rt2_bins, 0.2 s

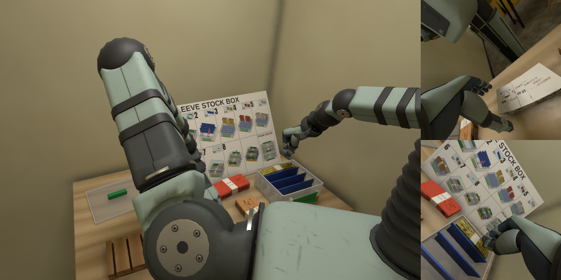R 610 57 149, 0 0 -100, 76 65 0, 0, tips 11 37 104, 18 43 106, 3 45 105, -10 42 102. L 356 272 64, 0 -1 -100, 56 83 -1, 76, tips 13 5 104, 17 -83 105, 3 -85 105, -10 -85 102. Base. Camera -138 148 584, 85 19 -49, 24 -97 3

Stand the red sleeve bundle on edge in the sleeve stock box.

0 128 128 128 128 128 128 255 128 128 128 128 128 128 128 128 128 128 128 128 143 129 131 127 129 183 17 128 128 128 128 128 128 128 129 129 128 128 128 128 128 128
